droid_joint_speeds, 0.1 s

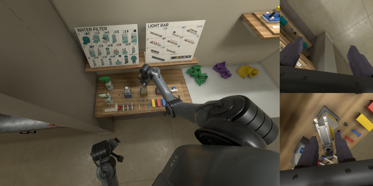R joints 16 9 28 71 -40 -89 -83, 478 -443 1061, 0 0 -100, -100 -6 0, 36. L joints -10 7 -31 120 3 -107 29, 310 91 1147, 0 0 -100, 0 100 0, 94. Torso joints 773. Base. Head -50 65. Camera 199 -47 1885, 28 -33 -90, -77 -64 0

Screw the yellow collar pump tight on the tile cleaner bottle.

[-0.02, -0.01, -0.02, 0.01, 0.01, 0.01, 0.02, 0.62, 0.00, 0.00, 0.01, 0.00, 0.00, 0.00, -0.01, 0.00, 0.000, 0.000, 0.000, 0.00, 0.00, 0.00]
